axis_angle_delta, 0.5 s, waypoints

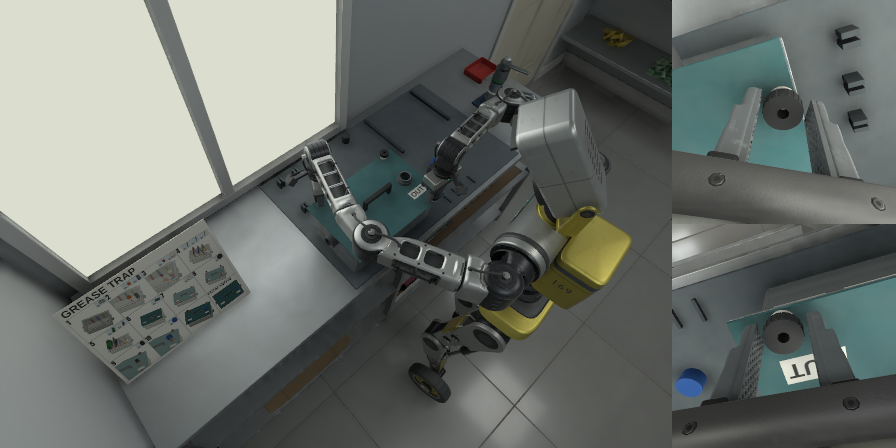R 345 -26 186, 0 0 -100, 16 99 0, 36. L 599 227 187, 0 0 -100, 81 -58 0, 36. Base. Camera 90 721 1219, 34 -38 -86, -73 -68 1

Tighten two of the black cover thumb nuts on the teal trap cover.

right position: 0.0 0.0 -0.1; rotation: 0.00 0.00 1.00 63.4
left position: 0.0 0.0 0.0; rotation: 0.00 0.00 1.00 63.4
base: 0.0 0.0 0.0
